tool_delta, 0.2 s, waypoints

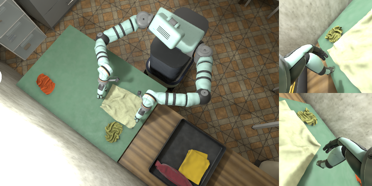R -248 1175 294, -1 100 -2, -49 -2 -87, 38, tips 13 14 105, 18 65 105, 4 65 105. L -13 1175 149, -1 100 -2, 54 2 84, 35, tips 13 -16 104, 18 -64 105, 3 -64 105. Base. Camera 1245, -1 97 25, 100 1 0

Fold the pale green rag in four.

R514504510500500505501t500500500i500500500m500500500 L514503510500500500502t500502500i500499500m500500500 B500499500
